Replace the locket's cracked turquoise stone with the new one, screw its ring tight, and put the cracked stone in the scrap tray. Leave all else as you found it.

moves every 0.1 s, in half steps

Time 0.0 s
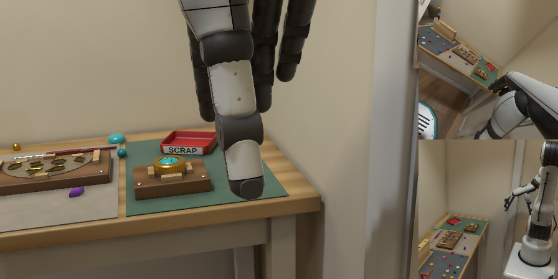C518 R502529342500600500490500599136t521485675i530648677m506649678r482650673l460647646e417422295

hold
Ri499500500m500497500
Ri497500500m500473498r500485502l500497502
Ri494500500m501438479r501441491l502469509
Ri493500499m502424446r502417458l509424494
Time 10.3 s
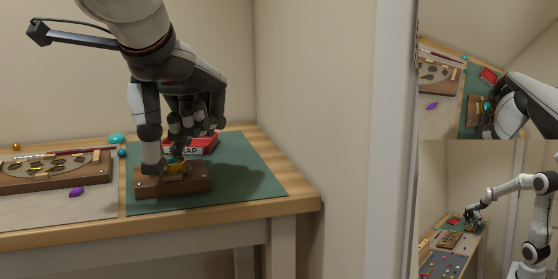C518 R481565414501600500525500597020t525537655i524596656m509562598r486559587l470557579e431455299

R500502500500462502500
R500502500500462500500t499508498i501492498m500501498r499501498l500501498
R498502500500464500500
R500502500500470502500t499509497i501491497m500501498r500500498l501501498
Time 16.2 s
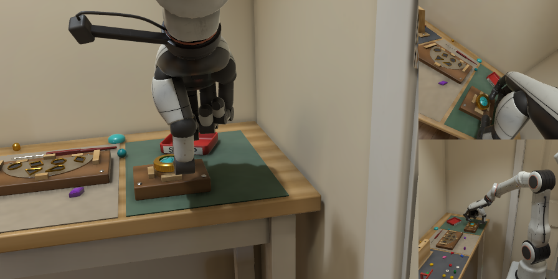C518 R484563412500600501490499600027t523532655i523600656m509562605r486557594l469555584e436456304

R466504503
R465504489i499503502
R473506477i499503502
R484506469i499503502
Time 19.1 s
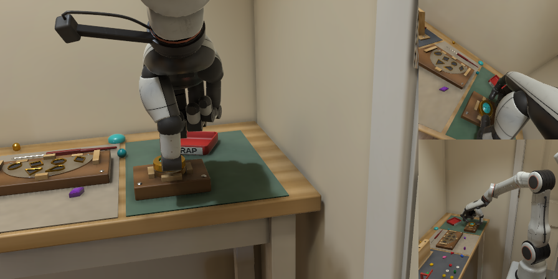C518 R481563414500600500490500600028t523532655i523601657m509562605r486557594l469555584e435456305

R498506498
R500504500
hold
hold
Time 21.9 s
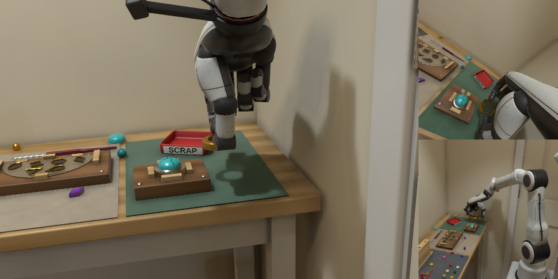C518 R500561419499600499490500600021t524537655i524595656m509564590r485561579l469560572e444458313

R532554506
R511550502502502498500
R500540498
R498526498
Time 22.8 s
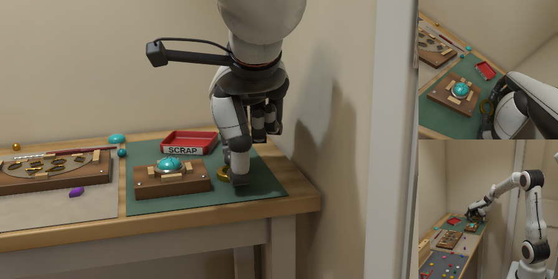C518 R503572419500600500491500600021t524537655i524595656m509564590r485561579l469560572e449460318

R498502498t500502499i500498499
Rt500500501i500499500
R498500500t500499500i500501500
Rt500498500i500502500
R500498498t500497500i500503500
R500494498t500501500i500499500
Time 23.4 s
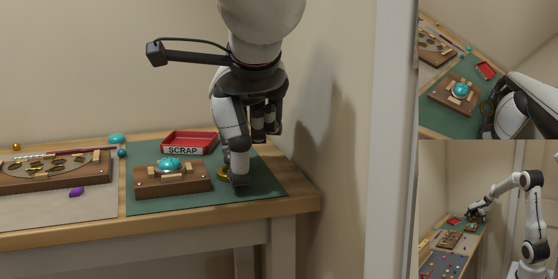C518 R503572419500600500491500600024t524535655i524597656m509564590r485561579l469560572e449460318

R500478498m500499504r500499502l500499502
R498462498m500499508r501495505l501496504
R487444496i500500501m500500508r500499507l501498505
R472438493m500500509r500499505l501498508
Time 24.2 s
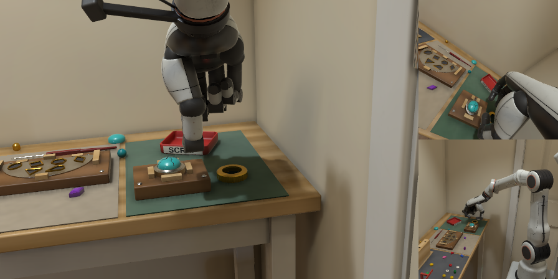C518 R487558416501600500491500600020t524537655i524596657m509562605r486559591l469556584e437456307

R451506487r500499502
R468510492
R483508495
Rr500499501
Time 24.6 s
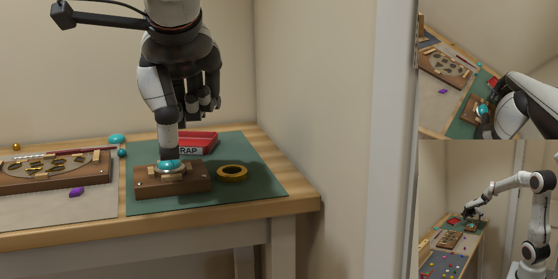C518 R481560414500600500491500600020t524537655i524596657m509562605r486558593l469556584e434456303

Rr500499501l501500500
Rr500499501
R500500500
R500512500
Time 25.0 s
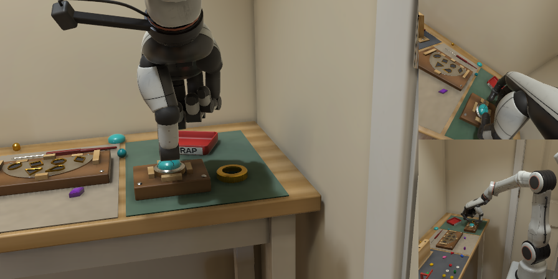C518 R481560414500600500491500600020t524537655i524596657m509562605r486557594l470556584e434456303

R498524500
R498526500
R500518500
R500508498
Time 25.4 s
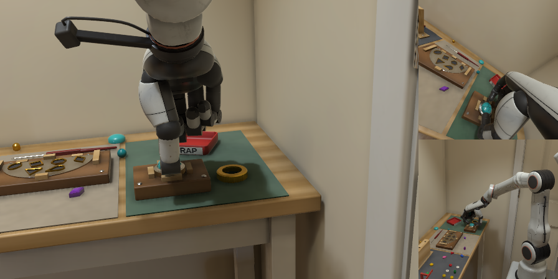C518 R481565415500600500491500600020t524537655i524596657m509562605r486557594l470556584e435456305

R500502498
hold
Rt500503500i500497500
Rt500505500i500494500
hold
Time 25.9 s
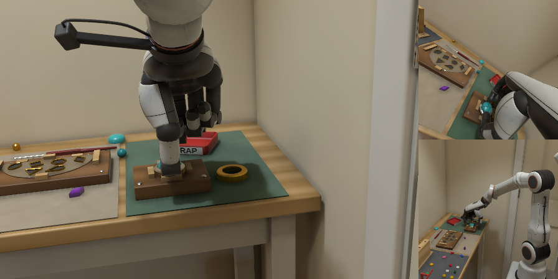C518 R481565415500600500491500600015t524540655i524592657m509562605r486557594l470556584e435456305

Ri501494500
Rt500502500i501494500
Ri501494500
Rt500499499i500498499
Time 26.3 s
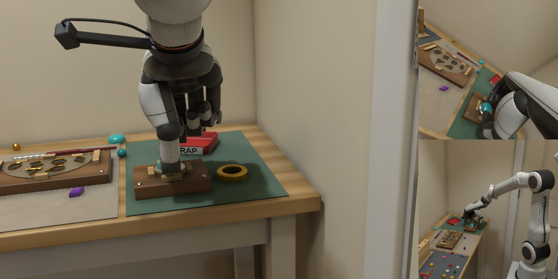C518 R481565415500600500491500600012t524541656i525587658m509562605r486557594l470556584e435456305

Rt500502498i500497498m500500497r500500497l500500498
Rm500499495r500500496l501500496
R500492498t501505499i501496499r500500496
R500484498m500500495r500500496l501501496
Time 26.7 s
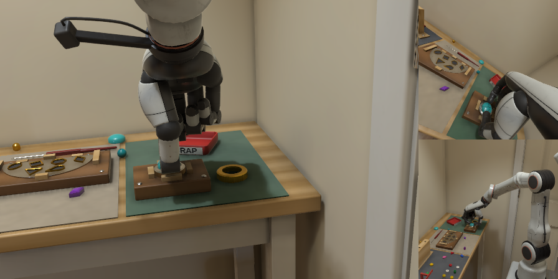C518 R480564414500600500491500600011t524541655i525587657m509561600r486557589l470556581e435456305

R500476500m500500495r500500496l501501496
R500476500i500495498r500501496
R500484500m500500496r500501496l500501497
R500494498
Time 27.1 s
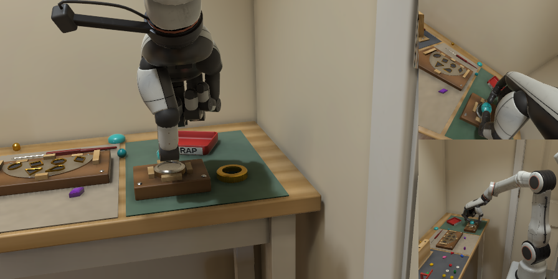C518 R481561415500600500491500600011t525541655i525587657m509562594r486558584l470557576e434456303

Rm500501497r499501497l500501498
hold
R498498502
R490488520500502500500m500501499r500502499l500500499
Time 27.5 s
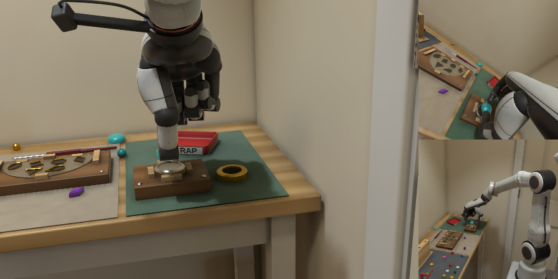C518 R480560415500600500491500600012t525541655i525587657m509562592r486558583l469558575e434456303

R482476542500506500500
R471480571500508500500
R465492590500508500500
R459498600502508500500
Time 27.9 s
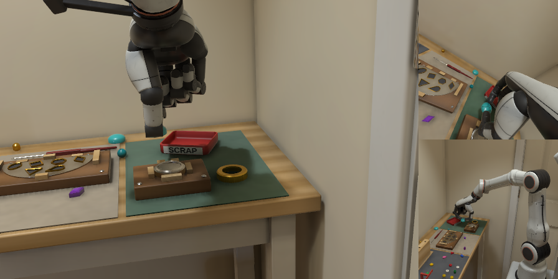C518 R474557432500600499497501600012t525541655i525587657m509563592r486560582l469558574e437457310

R460500598504510499500
R462516589504510499500
R468536576504508499500
R480552545504506499500
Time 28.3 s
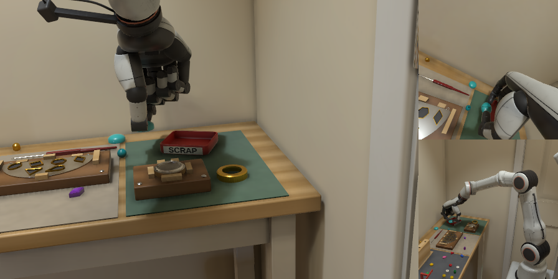C518 R467563450500600499503501600012t525541655i525587657m509563592r486560582l469558574e439460324

R495554515504506499500
R500542500
R499528496
R499518496
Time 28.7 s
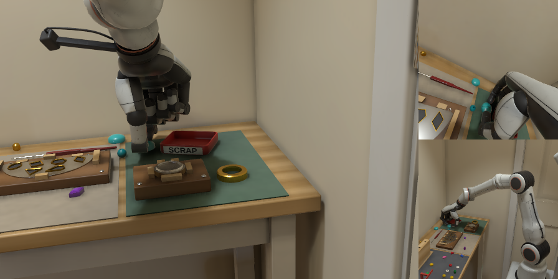C518 R466571450500600500505500600012t525541655i525587657m509563592r486560582l469558574e440462328

R502510498
R502504498
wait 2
R500498498t500502499i500498499
Rt500499500i500499500
R500496498i500501500
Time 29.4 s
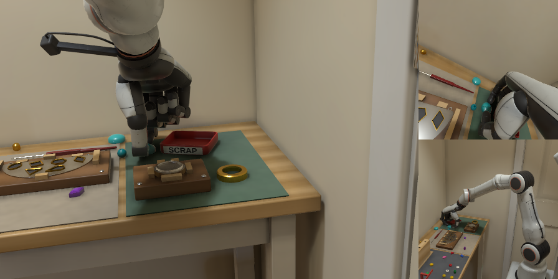C518 R467572450500600500506500600012t525541655i525587657m509563592r486560582l469558574e440462328

Rt500498500i500502500
R500496498t500497500i500503500
R500494498500502502500t499494500i499509500m500499506r500499503l500499502
R500488498501514504500t499497499i499508499m500500508r500500505
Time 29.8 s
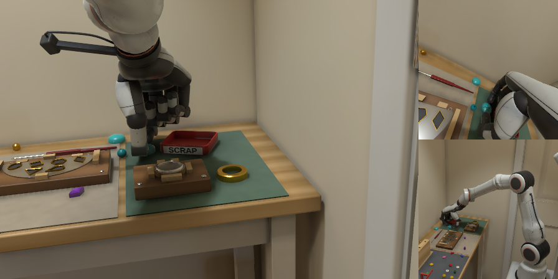C518 R466572450500600500506500600018t524538655i525591657m509563593r486559582l469558575e440462328

R502482498501528506500i499505499m500500509r500499505l501498507
R502474498501536506500t500501500m500499507
R502468498501536506500m500499505r500500503l501500505
R498460500501536504500r500500503l501500503
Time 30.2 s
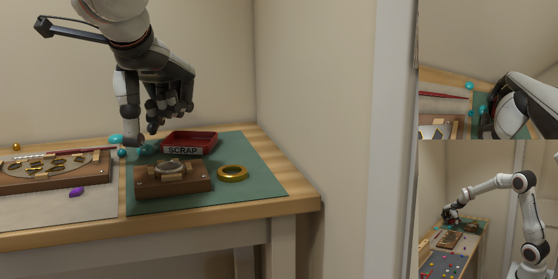C518 R467567450495600502529500596021t524537655i524596656m509562604r486559588l469556581e438460325

R494458503501534504500m500500502r500500503
R484462513503534504500r500500503l500500502
R476470523503534504500r500499502l500500502
R469482529503536504500r500499502
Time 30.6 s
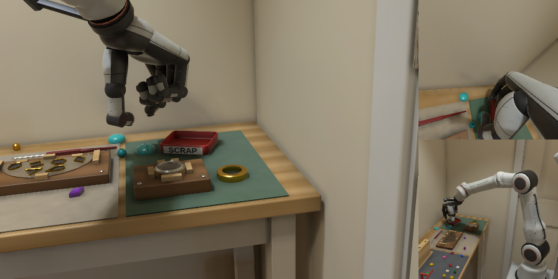C518 R463559453492600505553500585021t524537655i524596656m509562605r486559592l469556584e435460324

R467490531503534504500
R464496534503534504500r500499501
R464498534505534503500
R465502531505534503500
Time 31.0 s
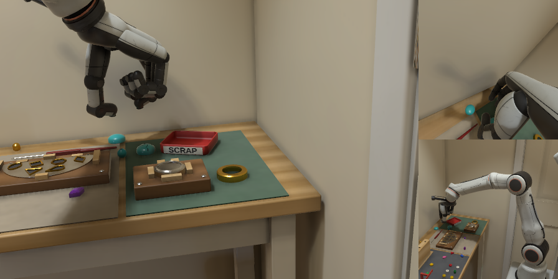C518 R456558461490599510574500568021t524537655i524596656m509562605r486557593l470556585e432462330

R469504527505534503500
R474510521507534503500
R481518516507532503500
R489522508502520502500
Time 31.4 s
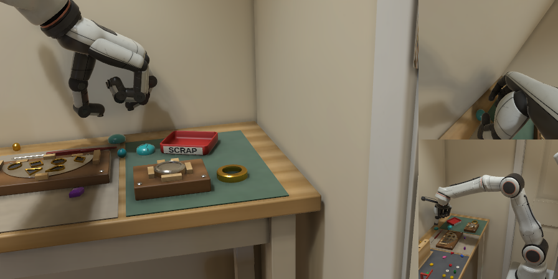C518 R450561466491598517589500546021t524537655i524596656m509562605r486557593l470556585e429465337

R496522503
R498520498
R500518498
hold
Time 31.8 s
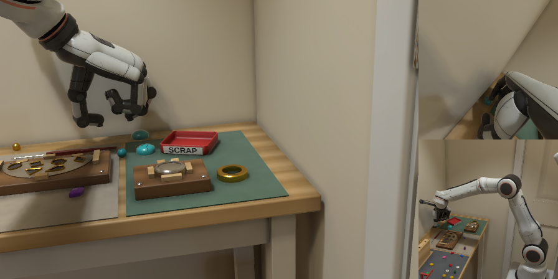C518 R450566467492598517590500544021t524537655i524596656m509562605r486557593l470556585e429466340

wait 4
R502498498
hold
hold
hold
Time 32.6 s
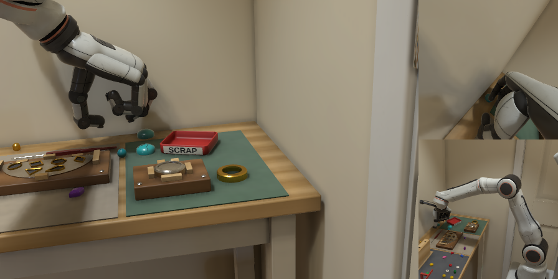C518 R450566467492598517590500544021t524537655i524596656m509562605r486557593l470556585e429466340

R517498503507504503500
R534498510513508506500
R543500512516510507500
R543502512514510507500
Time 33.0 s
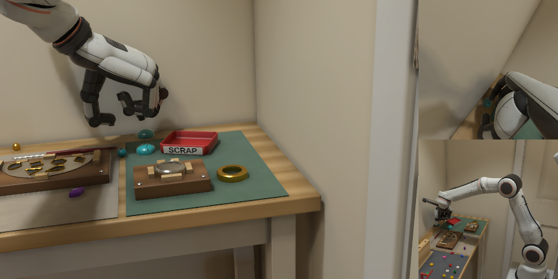C518 R456566469490596524592500539021t524537655i524596656m509562605r486557593l470556585e431466339

R539502513509508504500
R531500510506504501500
R518498507
R506498501502502500500
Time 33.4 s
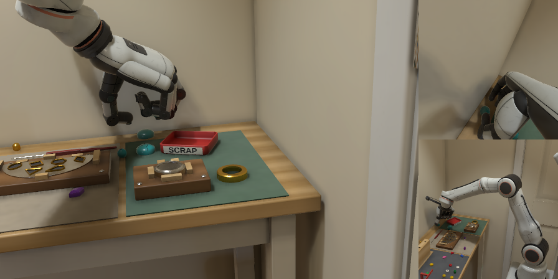C518 R462566472488595529593500536021t524537655i524596656m509562605r486557593l470556585e433467340

hold
hold
R500514498
R500528498
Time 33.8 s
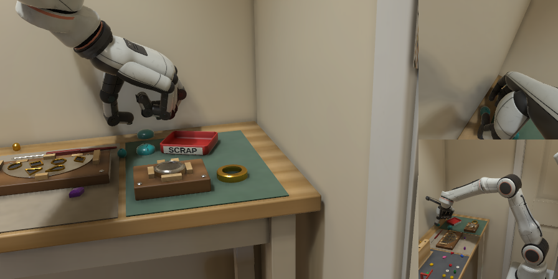C518 R462567472489595530593500536021t524537655i524596656m509562605r486557593l470556585e433467341

R500530498
R500522498
R500510498
hold
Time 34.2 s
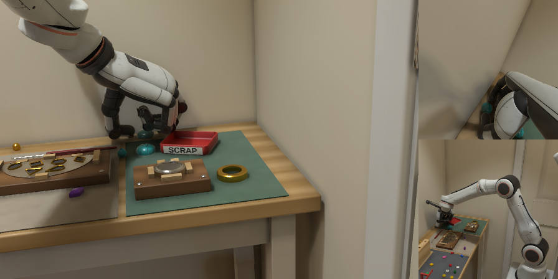C518 R462573472489595530593500536021t524537655i524596656m509562605r486557593l470556585e433468343

hold
Rt500503500i500497500
Rt501505499i501495500
hold
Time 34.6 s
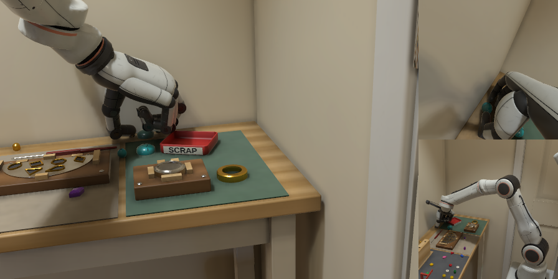C518 R462573472489595530593500536015t524540655i524592656m509562605r486557593l470556585e433468343

Rt500503500i500495500
Ri500495500
Rt500502500
Rt500503500i501495500
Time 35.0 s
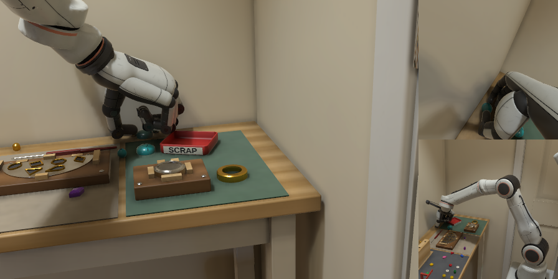C518 R462573472489595530593500536011t524542655i525588657m509562605r486557593l470556585e433468343

Rt500499500i500499500
Rt500502498i500497498m500500497r500500498l501500498
Rt500502498m500499495r500500496l501500496
R500496498t501504499i501496499r500500496
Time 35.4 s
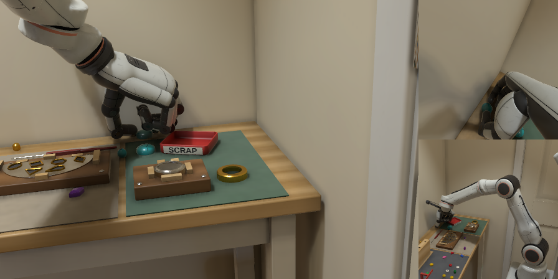C518 R462573472489595530593500536011t524542654i525588656m509561602r486557590l470556582e433468343

R500484498i501496499m500500495r500500496l501500496
R500470498m500500495r500500496l501501496
R502456498t500505498r500501496
R502454498m500500496r500501496l500501497
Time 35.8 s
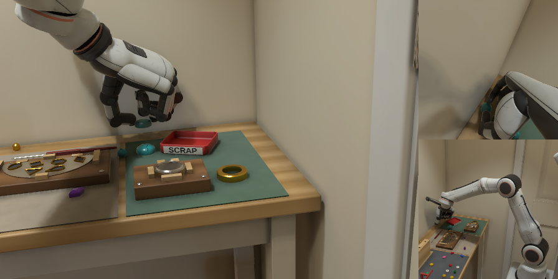C518 R462566472489595530593500536011t524542655i525587657m509561596r486557586l470557578e433467341

R500470498i500495498m500501497l500501497
Rm500501497r499501497
R500500500m500502498r499502498l500501498
hold
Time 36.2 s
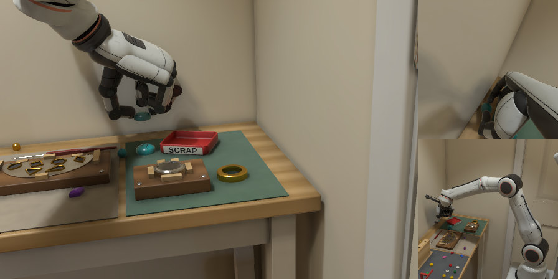C518 R462564472489595530593500536012t524542655i525587657m509563592r486559582l470558575e433467340

R502494498
R502482498
R501468494
R506464480
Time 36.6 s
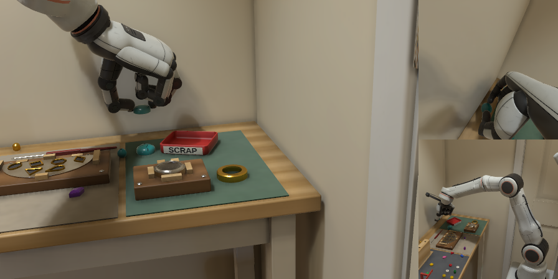C518 R462560471489595530593500536012t524542655i525587657m509563592r486559582l469558574e433466338

R511470463498498500500
R517480450500490500500
R519492443500482500500
R523498440500474500500
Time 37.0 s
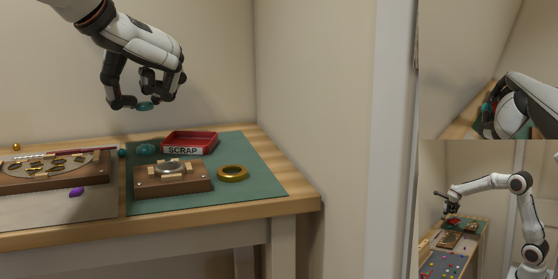C518 R466556460486595529590500544012t524542655i525587657m509563592r486559582l469558574e433461328

R521498441498468500500
R519500441498466500500
R519500443498466500500
R519498449500470502500
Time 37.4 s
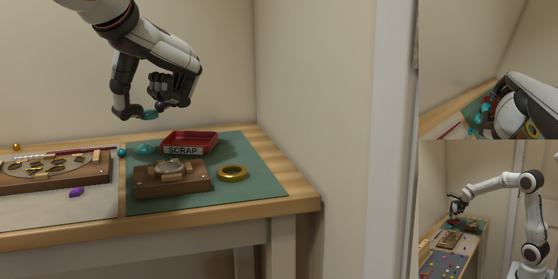C518 R469557448480595524576500565012t524542655i525587657m509563592r486559582l469558574e435458316

R516498456500474502500
R514498458498476500500
R514498458498474500500
R514500458500474500500
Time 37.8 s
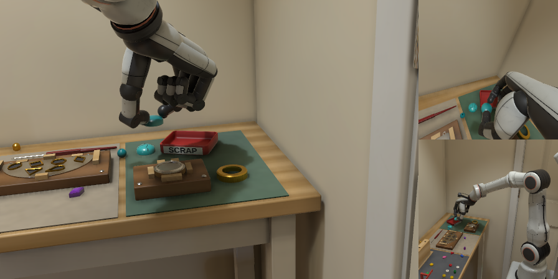C518 R473556439476595520562500578012t524542655i525587657m509563592r486559582l469558574e435456310

R515498460500474502500
R514500457498472502500
R515498454500470500500
R517500450500468500500
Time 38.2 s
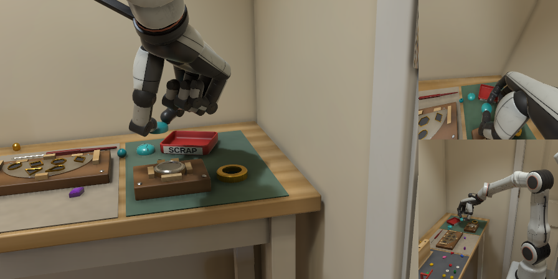C518 R476556429472595514544499590012t524542655i525587657m509563592r486559582l469558574e435456306

R518500446498466500500
R518500447498464502500
R517502454498464502500
R515508460498464500500
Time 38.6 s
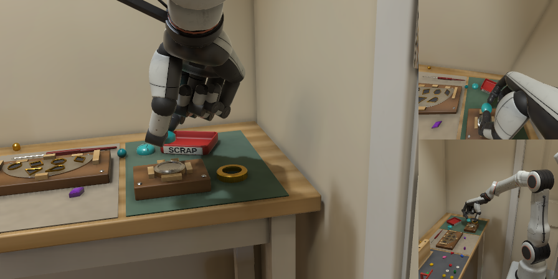C518 R479557418469595507520499598012t524542655i525587657m509563592r486559582l469558574e437456306

R510512467498464500500
R506514480498464502500
R505518493496462503500
R502516500496472501500
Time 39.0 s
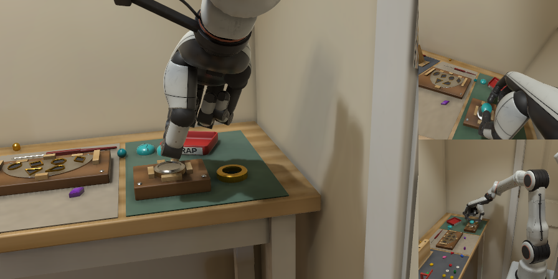C518 R481560415469595499493499600012t524542655i525587657m509563592r486559582l469558574e443458312

R500508500498488500500
hold
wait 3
R498500498
hold
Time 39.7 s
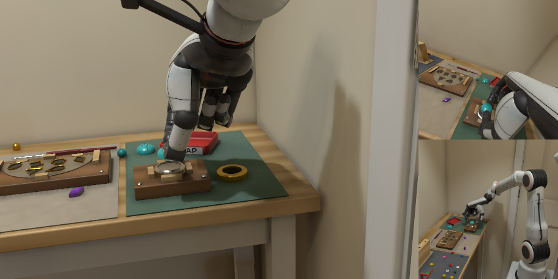C518 R481560415468595497491500600012t524542655i525587657m509563592r486559582l469558574e445458314

hold
R498500498
R498510498
R500520498
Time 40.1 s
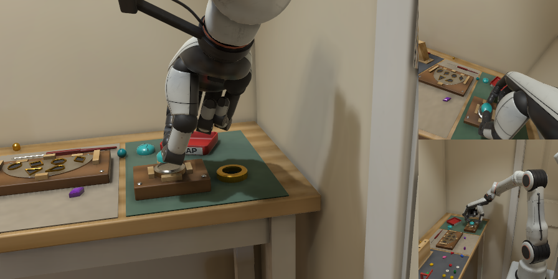C518 R480562415468595497491500600012t524542655i525587657m509563592r486559582l469558574e445458314

R500522498t501504499m500500499r500501499
R500518498
hold
R500504498
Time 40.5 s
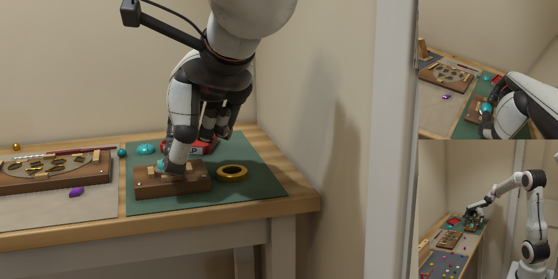C518 R480565414468595497491500600012t525542655i525587657m509563591r486560581l469558574e446459315

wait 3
Rt500504499
Rt500502499i500498499
R498500498t500499500i500501500
R498498498
Rt500498500i500502500
R500496500t500497500i500503500
R500492500500500498500t500498500i500504500m500499506r500499502l500499502
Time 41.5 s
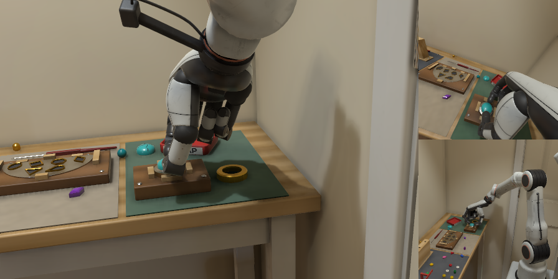C518 R480565414468595497491500600015t525540655i525589657m509563591r486560581l469558574e446459315

R504476499500500492500t499494500i499508500m500499510l500500505
R513460502503500483500t498492501i498510500m500499510r500498509l500499505
R545466510504500479500t499494500m499500507
R575480518501500475500m499500504r500500505l500500502
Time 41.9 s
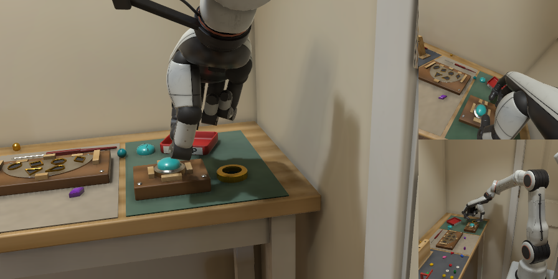C518 R485559416479598499491499600027t523532655i523599657m509562602r486557589l469557579e444458312

R586500522501500475500m500500503r500500503l500500502
R575512520503500475500r500500503l500500502
R547528509504500479500m500500501l500500502
R515536503503500483500l501500502
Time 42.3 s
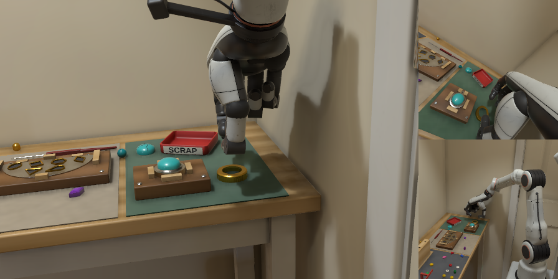C518 R502562419495600500491500600028t523532655i523600657m509562605r486558593l469557582e448459316

R500526500502500487500l501499501
R498508498l501499501
hold
Rl500499501
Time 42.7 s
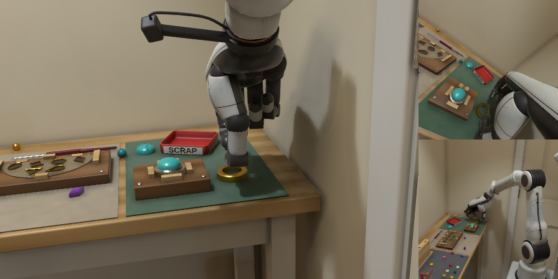C518 R502565419500600500491500600028t524532655i523600657m509562605r486558593l470556583e447459316

R500502500
R500516500r500500501l501499501
R500530500
R500532500
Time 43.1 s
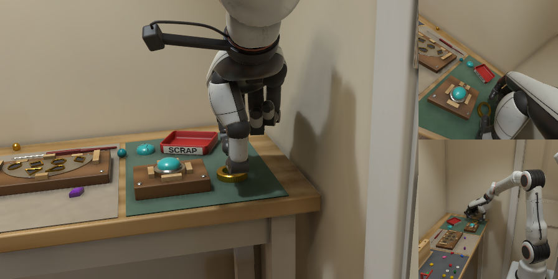C518 R502569420500600500491500600028t524532655i523600657m509562605r486557594l470555584e448460317

R500526498
R500512498
hold
hold
Rt500505500i500497500
